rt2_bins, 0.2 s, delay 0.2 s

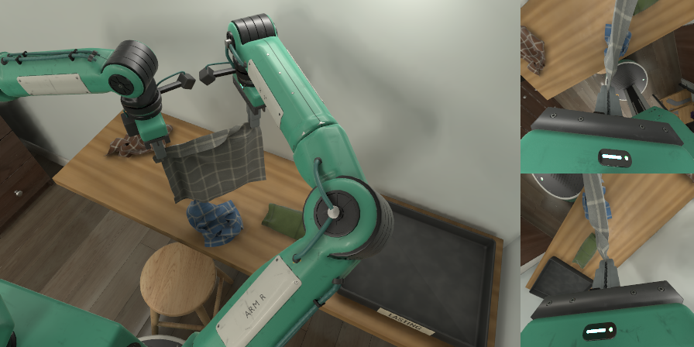R 630 -200 351, 1 0 -100, 73 69 0, 3. L 482 -41 350, 1 0 -100, -73 -68 0, 2. Base. Camera 85 -393 927, 57 18 -80, 31 -95 0

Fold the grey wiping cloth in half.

0 125 123 155 129 128 122 243 129 126 155 128 128 122 251 128 128 128
